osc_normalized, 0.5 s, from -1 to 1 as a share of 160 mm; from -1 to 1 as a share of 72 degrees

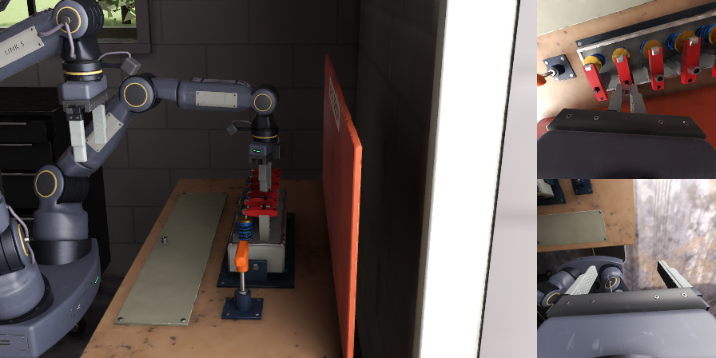R 309 -276 437, 0 0 -100, 0 -100 0, 110. L 604 172 210, 0 1 -100, 32 95 0, 14. Base. Camera 672 -1368 738, -4 95 -32, 100 4 -1

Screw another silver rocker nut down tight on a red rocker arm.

[0.000, 0.000, 0.000, 0.000, 0.000, 0.000, -1.00, -0.002, 0.002, -0.022, 0.000, -0.002, 0.006, 1.00, 0.000, 0.000, 0.000]
